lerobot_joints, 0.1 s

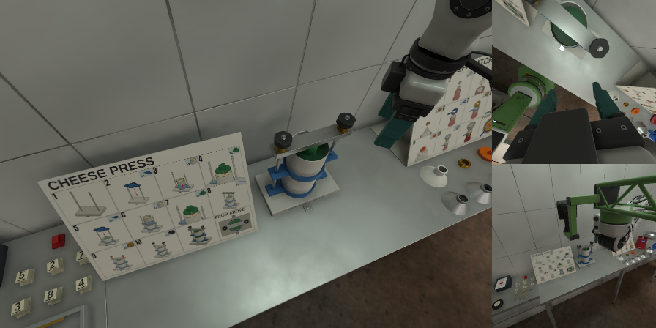R joints 79 113 -109 110 -73 66 157, 697 -190 341, 0 0 -100, 72 -70 0, 70. Torso joints 609. Base. Camera 508 169 668, 52 -20 -83, -36 -93 0
{"j1.pos": 79.4, "j2.pos": 112.5, "j3.pos": -108.9, "j4.pos": 109.8, "j5.pos": -73.5, "j6.pos": 65.9, "j7.pos": 157.1, "grip.pos": 75, "t1.pos": 608.9, "forward.pos": 0.0, "left.pos": 0.0, "turn_left.pos": 0.0}

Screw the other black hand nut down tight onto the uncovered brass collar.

{"done": true}
